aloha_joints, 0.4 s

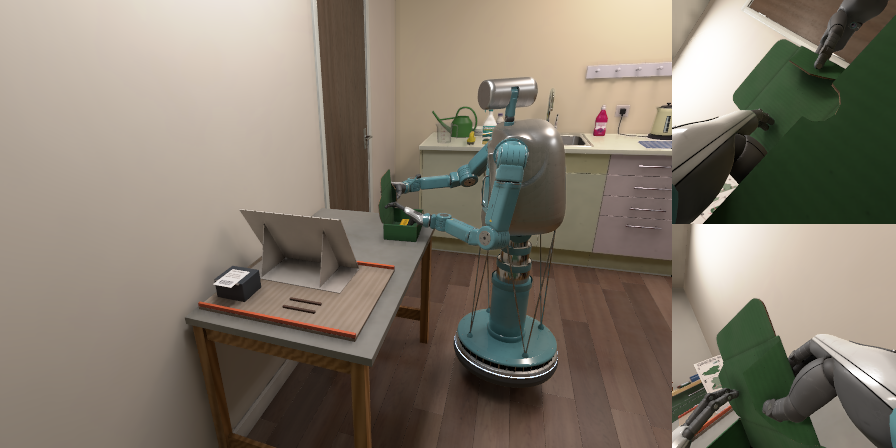R joints 38 26 -33 71 130 -40 -29, 578 -80 154, -6 97 -24, 93 14 33, 32, tips 15 16 125, 21 62 126, 4 65 126. L joints 12 11 -45 96 -83 -44 87, 529 68 70, 83 4 -56, -56 8 -82, 96, tips 14 36 106, 21 -130 107, 4 -130 108. Torso joints 282. Base. Camera 186 1810 771, 32 -87 -37, -95 -32 -6
[0.210, 0.194, -0.789, 1.668, -1.452, -0.773, 1.527, 1.00, 0.014, 0.036, 0.106, 0.021, -0.130, 0.107, 0.004, -0.130, 0.108, 0.663, 0.452, -0.568, 1.246, 2.262, -0.706, -0.505, 0.34, 0.015, 0.016, 0.125, 0.021, 0.062, 0.126, 0.004, 0.065, 0.126, 0.282, 0.000, 0.000, 0.000]

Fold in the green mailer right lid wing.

[0.220, 0.196, -0.810, 1.604, -1.546, -0.797, 1.641, 1.00, 0.020, 0.045, 0.098, 0.021, -0.130, 0.107, 0.004, -0.130, 0.108, 0.642, 0.435, -0.577, 1.295, 2.229, -0.600, -0.483, 0.22, 0.015, 0.017, 0.125, 0.021, 0.051, 0.125, 0.004, 0.055, 0.126, 0.281, 0.000, 0.000, 0.000]
